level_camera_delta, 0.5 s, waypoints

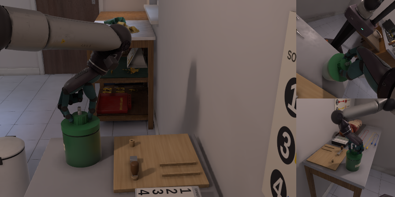R -190 380 819, 0 100 -1, -98 0 -22, 33, tips 15 21 124, 24 70 125, 6 70 125, -10 40 62, -21 39 56. Camera 515, 0 37 93, 100 0 0

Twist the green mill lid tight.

R500500500500628500485t503532490i498484496m500485495r500501495l500501496
